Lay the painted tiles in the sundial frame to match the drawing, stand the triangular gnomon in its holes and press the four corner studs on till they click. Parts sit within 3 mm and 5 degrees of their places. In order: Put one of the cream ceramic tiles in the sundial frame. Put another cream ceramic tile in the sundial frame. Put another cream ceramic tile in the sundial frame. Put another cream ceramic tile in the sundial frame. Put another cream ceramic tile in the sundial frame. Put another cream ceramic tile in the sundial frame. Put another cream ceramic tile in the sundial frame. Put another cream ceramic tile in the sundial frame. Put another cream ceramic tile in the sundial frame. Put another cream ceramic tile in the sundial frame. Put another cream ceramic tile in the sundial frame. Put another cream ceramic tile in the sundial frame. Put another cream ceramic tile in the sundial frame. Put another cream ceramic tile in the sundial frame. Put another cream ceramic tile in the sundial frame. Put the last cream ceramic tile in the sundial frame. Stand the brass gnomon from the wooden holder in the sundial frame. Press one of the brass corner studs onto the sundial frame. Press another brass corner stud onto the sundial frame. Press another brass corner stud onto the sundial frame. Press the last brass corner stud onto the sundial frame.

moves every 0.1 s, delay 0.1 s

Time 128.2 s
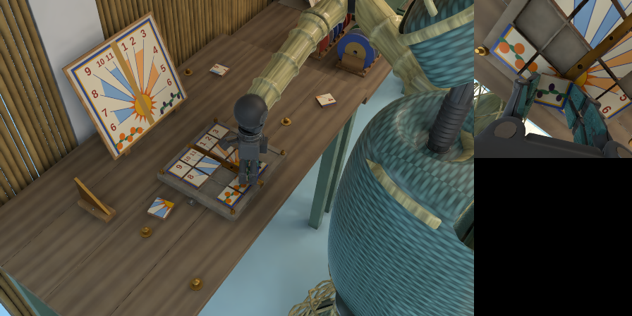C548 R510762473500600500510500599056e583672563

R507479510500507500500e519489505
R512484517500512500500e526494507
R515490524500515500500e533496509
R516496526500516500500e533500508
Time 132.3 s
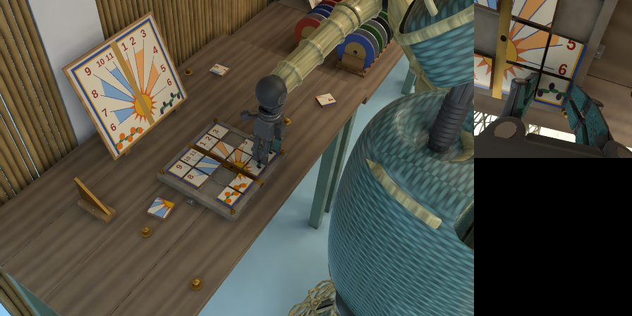C548 R524764495500600501556500583061e612674570

R500490500
R504487506500502500500
R513488516500504500500e529497503
R522491527500507500503e543500503
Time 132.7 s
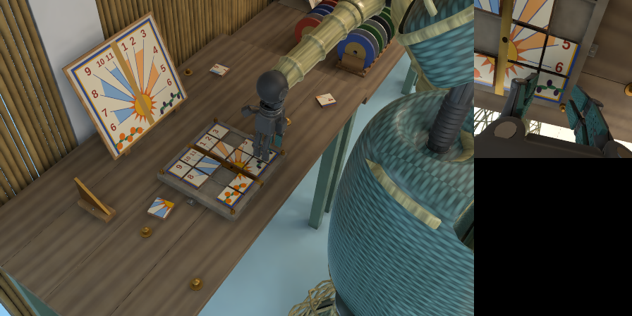C548 R525760497500600501557500582061e614672570

R529494536500510500500e555503502
R532497540500511500504e560504499
R533499541500511500500e561505496
R533499542500510500503e560506493
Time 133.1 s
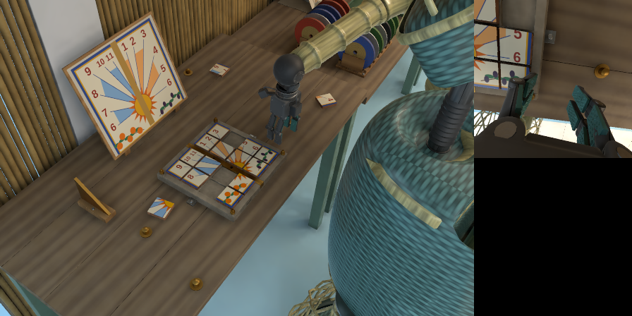C548 R538758513499600500569500573065e637673571

R533499542501510499500e556508491
R533500542501511499500e552509488
R532500541500511499500e552509487
R532500541500511499503e550509486
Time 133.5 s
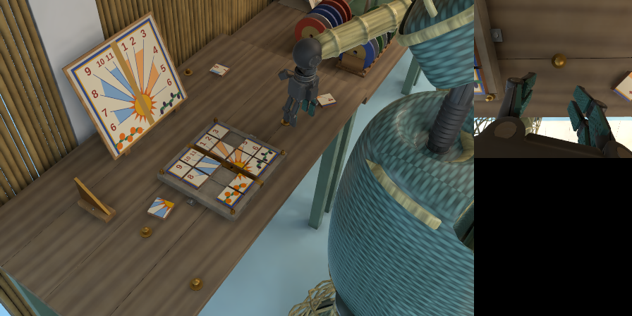C548 R552758532499600500580500561068e663676567

R533500541501511499500e545509484
R533502542501511499500e542510483
R532503541501511500500e539511482
R531506539501510500500e534510483
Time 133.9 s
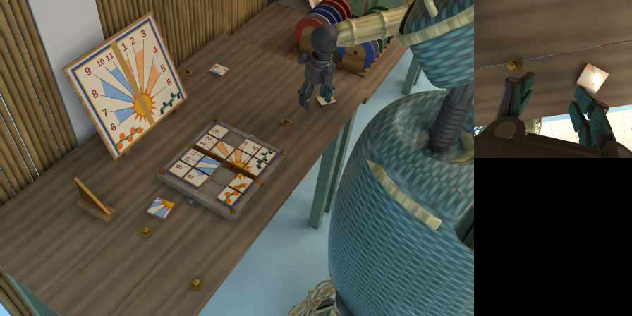C548 R567758550500600500589501546071e684681560

R528511536501509499500e525511487
R521515528501507499500
R512518516501504499500
R505513507501502500500
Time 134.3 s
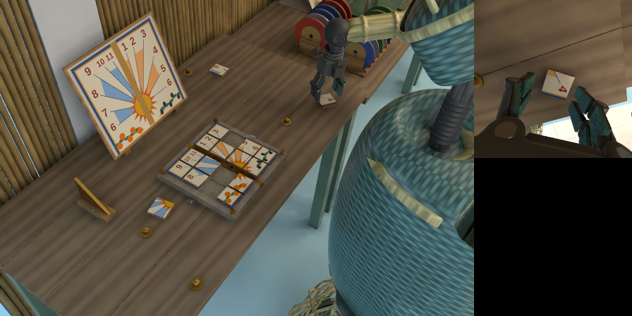C548 R578764564500600500594500535071e696685553

R501506502
hold
hold
R499506499
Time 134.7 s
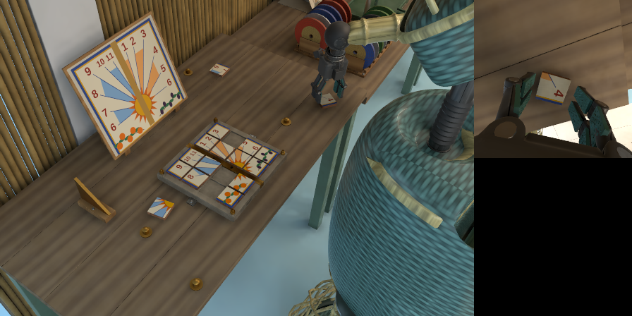C548 R579766565500600501594500534071e697686553

R499511498500500500490
R500509499
R500504500
hold
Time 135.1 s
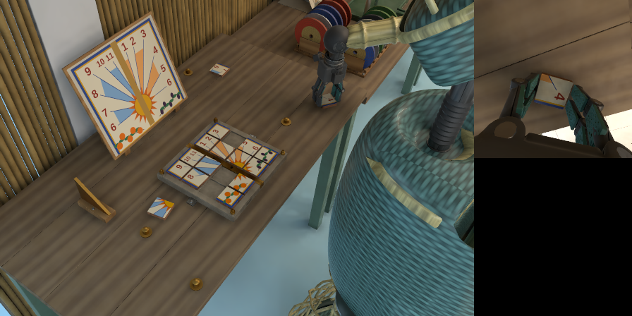C548 R579770565500600501594500534061e696686553

hold
R499500499500500499492
hold
hold
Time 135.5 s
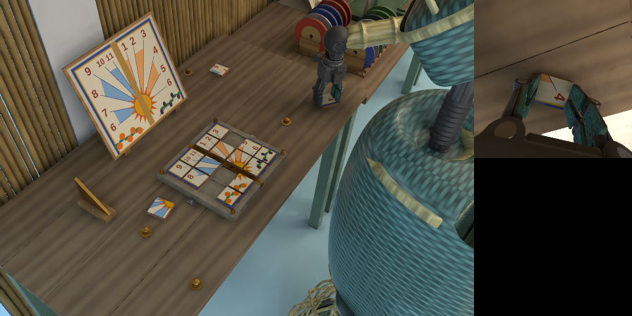C548 R578770565500600501594500534055e696686554

hold
R500494500
R499487499500499500500
R492477495500494500500
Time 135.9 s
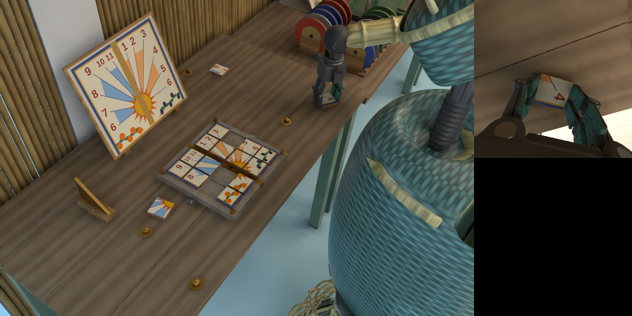C548 R578769565500600501594500534056e696686554

R484471489500488500500
R471475481500479500500
R460482474500470500500
R454490471500465500500
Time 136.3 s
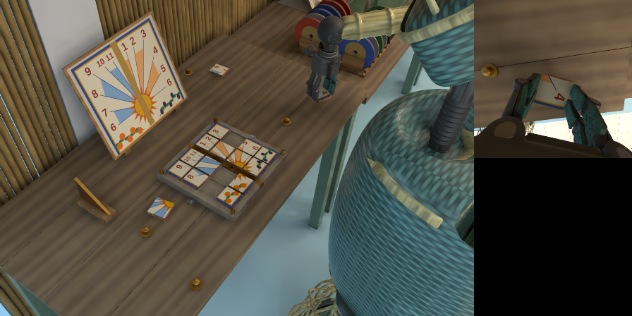C548 R569758559500600501583500556056e691682556

R453495469499464500500e449487520
R454497468499463500500e446491518
R454498469500463500500e444492516
R453499469500463501500e443490514
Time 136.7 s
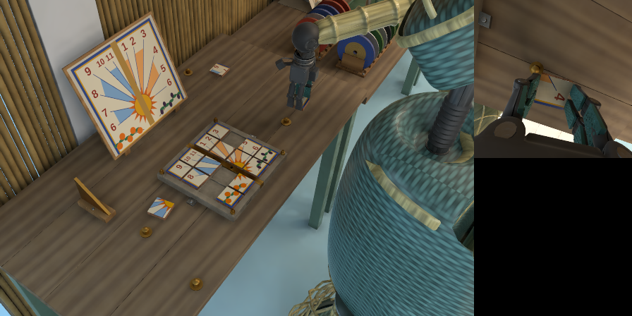C548 R549756545500600500540500592056e669676565

R453500469500464501500e442491511
R453500469500464500500e441493509
R453500469500463500500e442494506
R453500469499463501500e442495502
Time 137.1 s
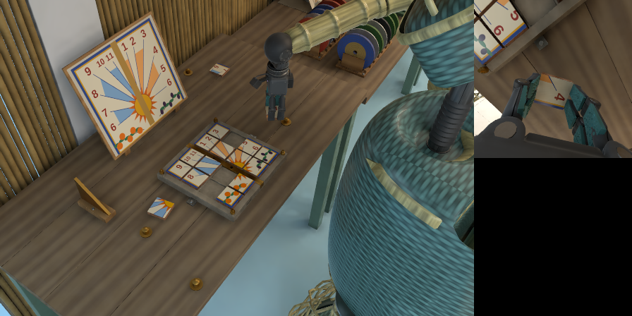C548 R529756532501600501485499599056e642672570

R453500469499464501500e444497500
R454501470500465501500e443500497
R455503471500465501500e445502495
R463506476500471501500e455503494
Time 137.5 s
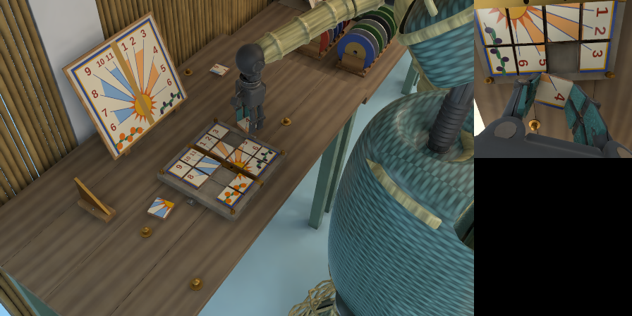C548 R508757518500600500435500576056e616671570

R472508482500479501500e467505495
R485510490500488501500
R496511497
R501507501
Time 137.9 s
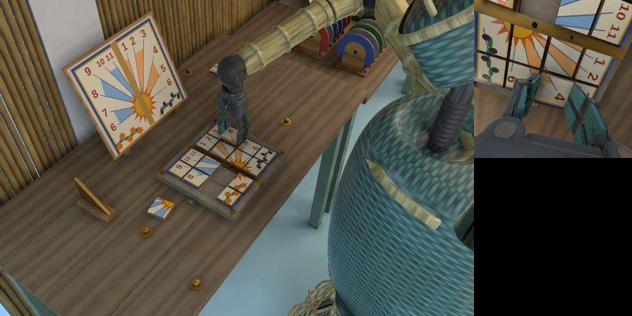C548 R498761512500600501417500555056e600672568

R501502501
hold
hold
R500503499
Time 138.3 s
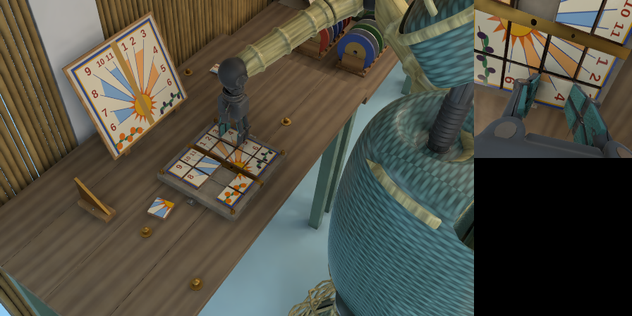C548 R498762512500600500417499556056e600673568

R500507499
R500506500
hold
hold
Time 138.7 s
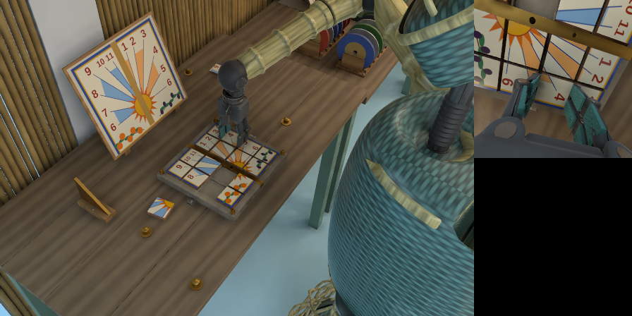C548 R498764512500600500417500556056e600674568

hold
hold
R500500499500500500505
hold
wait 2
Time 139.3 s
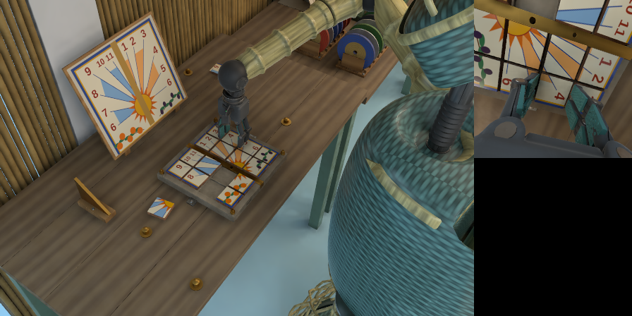C548 R498764512500600500417500556061e600674568

R500499500
R500493500
R500488502500501500500e503496500
R498487511500505500500e507496501
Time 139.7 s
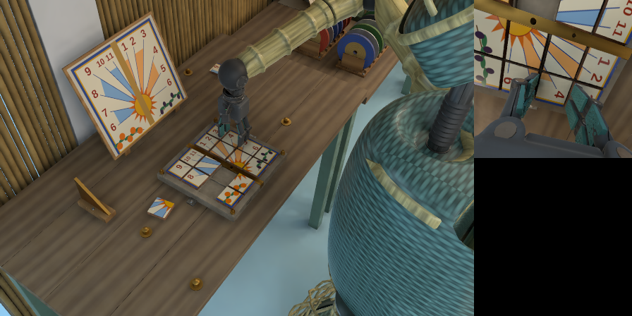C548 R498762512500600500417499556061e600673568

R496490522500510500503e510498502
R495493532500514500500e511499502
R495496538500517500504e511500502
R494498540500518500500e510501502
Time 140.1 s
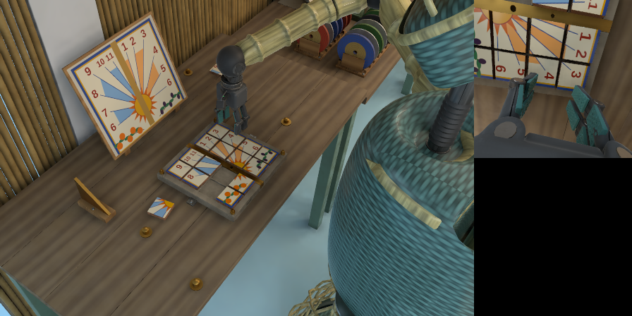C548 R497758523500600500428499569065e604672569

R494499540500518500503e506501501
R494500540500518500500e506501501
R494500540501518500500e504503501
R494500540501518500500
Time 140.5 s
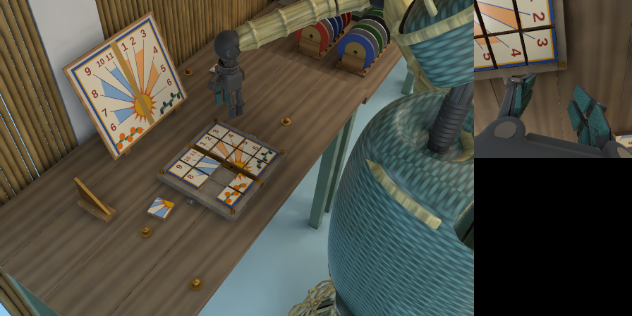C548 R494758541500600500450500586068e608673569

R493500540501518500500
R494499539501518500500e499501500
R494499539501518500503e498503500
R494500540500518500500e498503500
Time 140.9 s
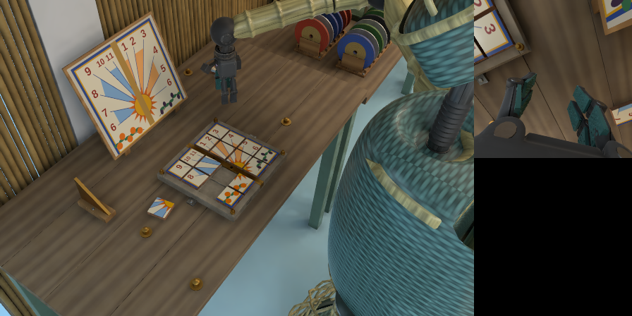C548 R491758559500600500476500597068e608674569

R494500541500518500500e497504500
R494500540501518500500
R494500540501518500500
R494500540501518500500e491504499
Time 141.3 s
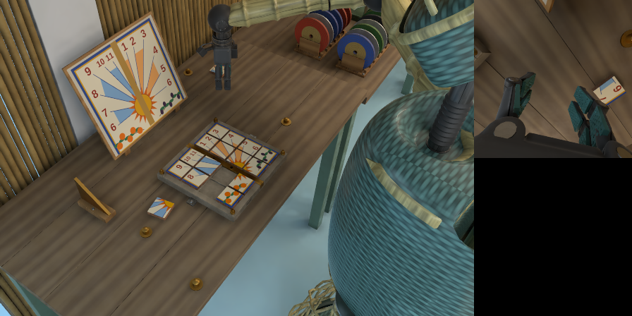C548 R488758576500600499503501600071e606675569

R494501540501518500500e490507499
R494504540501518500500
R493505539502518501500
R494508537502517501500
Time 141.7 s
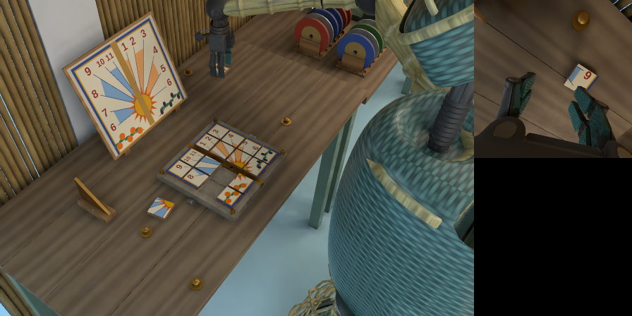C548 R486759595500600499531501595071e602677569

R495512532501515500500
R496516523501510500500e488514498
R498517513501505500500
R499510504501502500500
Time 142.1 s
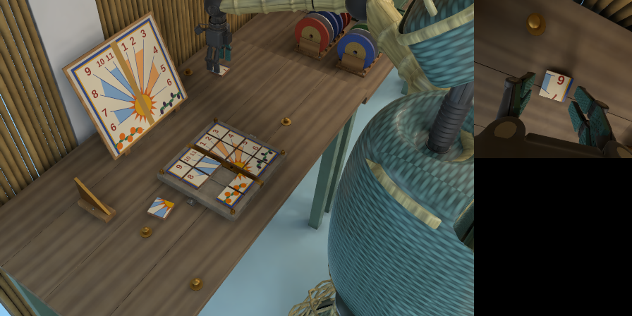C548 R484765607500600500548500588071e595681567

R500503500
hold
hold
R500507500500501500500
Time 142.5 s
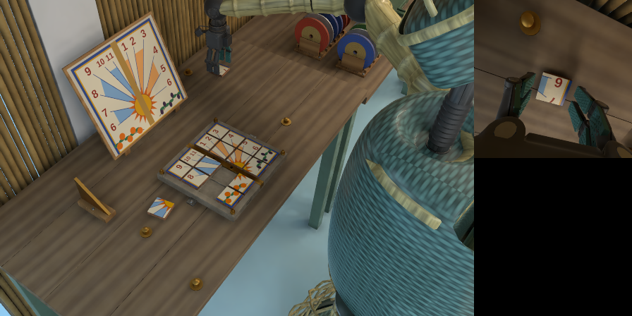C548 R484766608500600500549500587071e594683567

R500514500500501500490
R500512499
R500504499
hold
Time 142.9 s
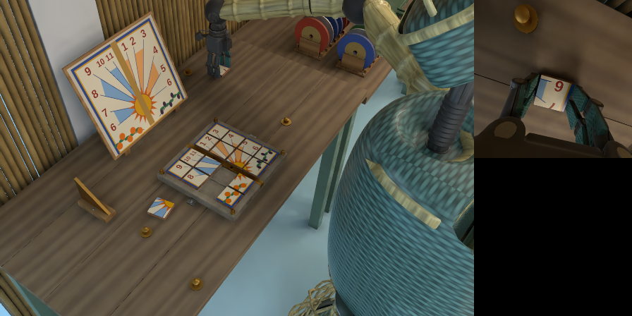C548 R484771608500600500550500587061e594685567

hold
R500500500500500500492
hold
hold
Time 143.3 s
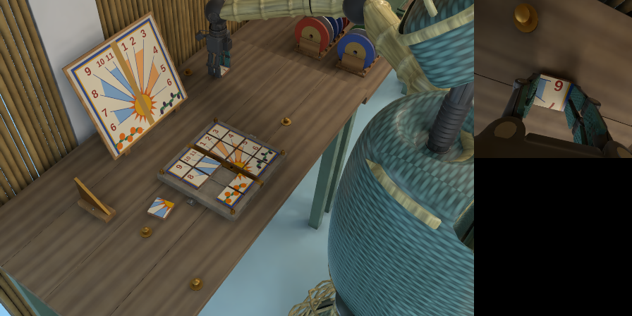C548 R484771608500600500550500587055e594685567

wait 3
R500494500
R500487498
R499476492500496501500e508489501
R499470482500489500500e509488502
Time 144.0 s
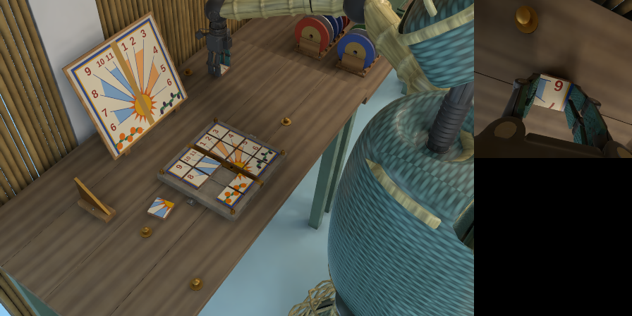C548 R484769608500600500550500587056e594683567

R499472467500480500500
R499479453500472500500
R499489445500468500500e511492502
R499494443499466499500e508496501
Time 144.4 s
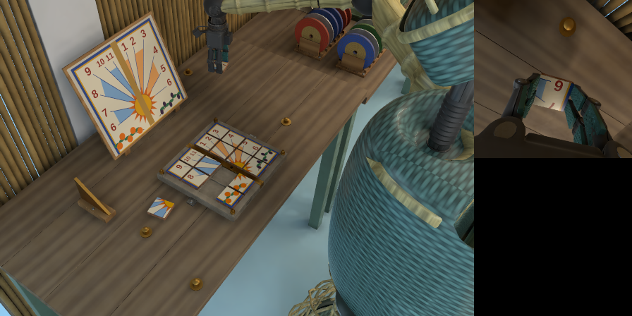C548 R484758594499600501524499597056e600677568

R499498444499466499500e504496500
R499499443499466500500e502497500
R499500442499466500500e498497499
R499499442499465499500e496499499
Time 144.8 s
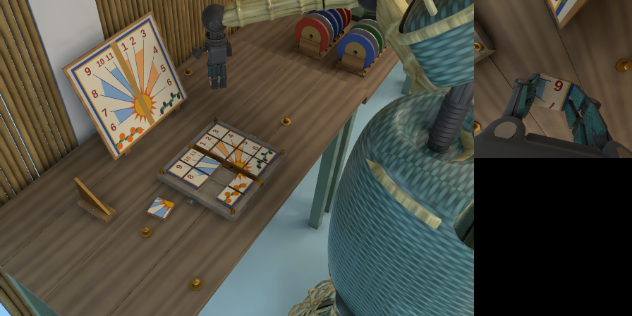C548 R484756570499600501473499596056e602675569

R500500443499465499500e492498498
R499500443499466500500e492498498
R499500443499466500500e487501497
R499499442499465499500e484499496
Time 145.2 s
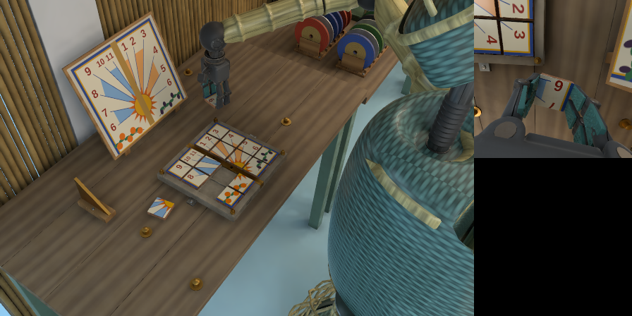C548 R484756545499600501428499570056e600674568

R499500443499466499500e481500495
R499500443500467500500e482498495
R499500444500466500500e479500494
R500499444499466500500e476500492
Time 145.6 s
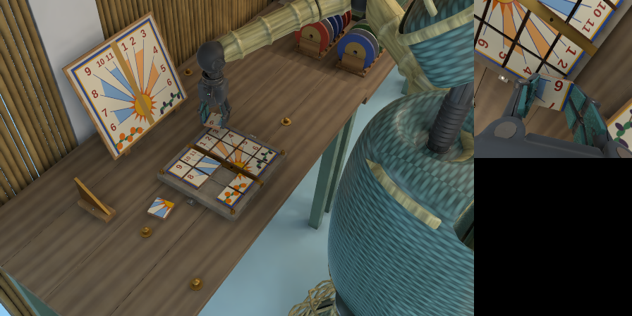C548 R483756520500600501403499524056e592673566

R500500444499466499500e474500491
R499500443499466500500e471500489
R499500443499466500500e470500488
R500500444499467500500e467501485
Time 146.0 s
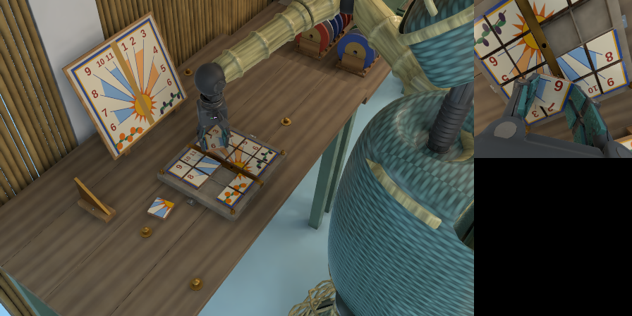C548 R483756495500600501404500472056e580673562

R499502445500467500500e466503484
R499504447500468500500e466504483
R500508456499473500500e472505485
R500511468499481500500e478509488
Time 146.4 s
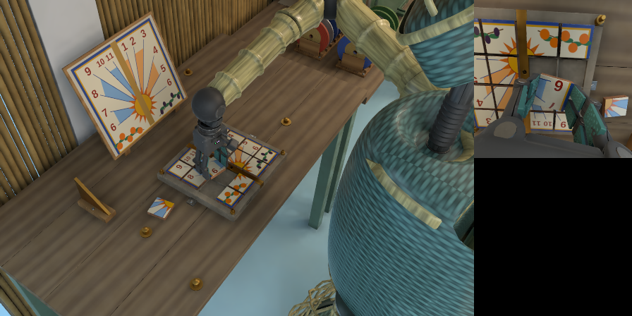C548 R483758471500600501430501429056e565673555

R500513483499490500500
R500512495
R500507500
hold
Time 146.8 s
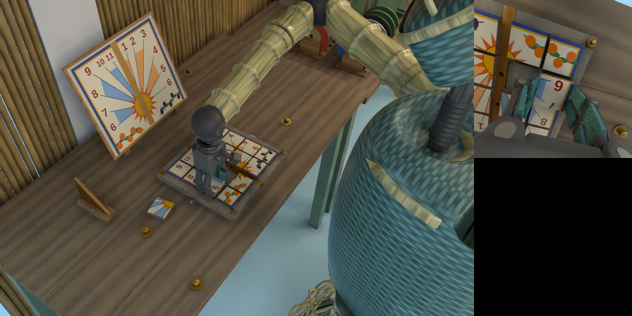C548 R483763462500600500444500417056e559677551

hold
R500503501
R500506501501500500500
R500506501
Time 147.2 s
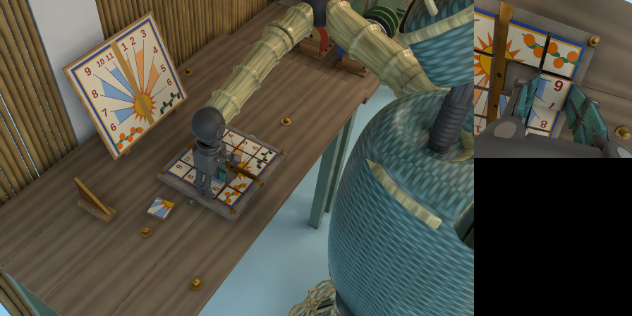C548 R483764462500600500444500417056e559677551

R500504500
hold
hold
R500500500
hold
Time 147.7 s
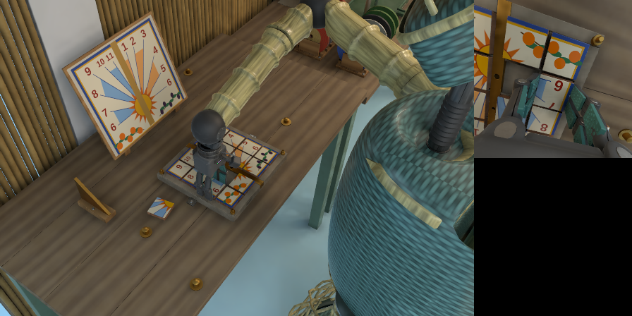C548 R483766462500600501444500417056e559678551

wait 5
R500501500500500500505
hold
hold
hold
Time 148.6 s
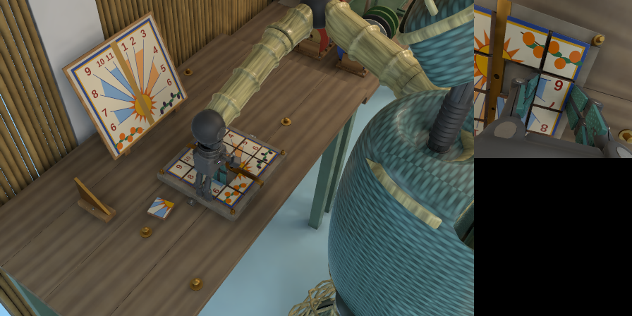C548 R483766463500600501444500417061e559678551

R500497500
R500491500e501497500
R494485497e497494497
R484483493500498500500e489494492
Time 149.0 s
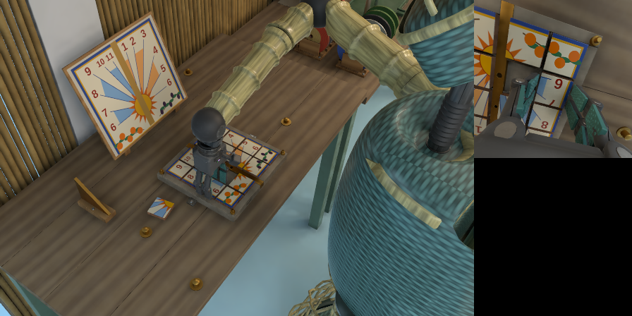C548 R483764463500600501444500417061e559677551

R471486488500496500505e478494484
R460491483500495500500e469500478
R455497481500494500507e465505474
R453501480500494500500e464506471
